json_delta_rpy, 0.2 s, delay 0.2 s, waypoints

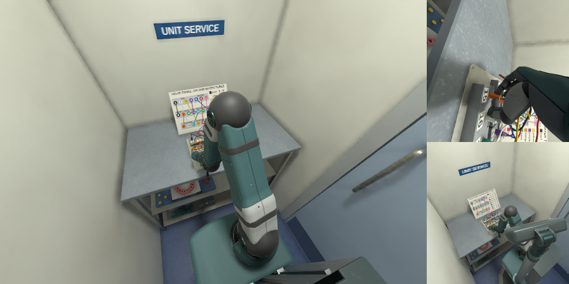R 537 42 45, 51 -43 -74, 67 74 3, 4, tips 18 30 107, 19 56 109, 6 43 74. Base. Head -19 47. Camera 15 148 740, 65 -22 -73, -32 -95 0

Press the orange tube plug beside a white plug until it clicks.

{"arm": {"position": {"x": -0.4, "y": -0.6, "z": -0.5}, "grip": 0.00, "thumb": {"thumb_x": 1.0, "thumb_y": 7.9, "thumb_z": -3.1}, "index": {"index_x": 1.0, "index_y": -6.3, "index_z": -4.4}, "middle": {"middle_x": 0.0, "middle_y": -0.1, "middle_z": -2.9}}, "base": {"forward": -0.7, "left": 0.0, "turn_left": 0.0}, "head": {"pan": 0.3, "tilt": 0.0}}
